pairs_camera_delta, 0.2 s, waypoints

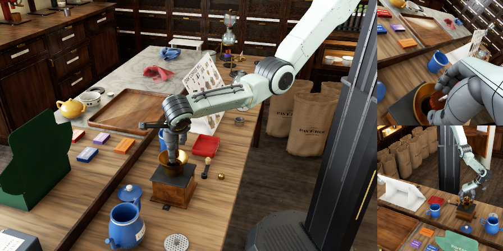R -55 91 1073, -1 85 52, -3 -52 85, 45, tips 20 24 148, 30 88 150, 8 88 150, -13 48 79. Base. Camera 817, 0 -86 -52

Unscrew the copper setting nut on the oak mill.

position x=+2 y=+0 z=+0 rotation rx=+0.0 ry=+0.0 rz=-0.2 grip=+1 thumb thumb_x=+0 thumb_y=+0 thumb_z=+0 index index_x=+0 index_y=+0 index_z=+0 middle middle_x=+0 middle_y=+0 middle_z=+0 ring ring_x=+0 ring_y=+0 ring_z=+0 | base forward=+0 left=+0 turn_left=+0.0
